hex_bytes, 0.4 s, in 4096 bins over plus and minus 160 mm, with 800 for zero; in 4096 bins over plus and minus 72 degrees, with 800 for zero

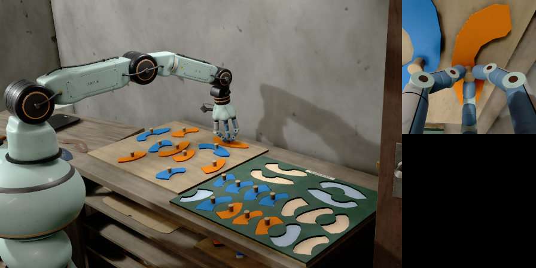R 56 779 1977, 9 99 7, 87 -11 48, 11, tips 0 -13 147, 12 7 146, -12 7 147. Base. Camera 817, -2 36 93, 100 6 0

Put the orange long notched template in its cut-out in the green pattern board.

6CD7FE636800800800FFF8007D481482D8238227D5819821800800800
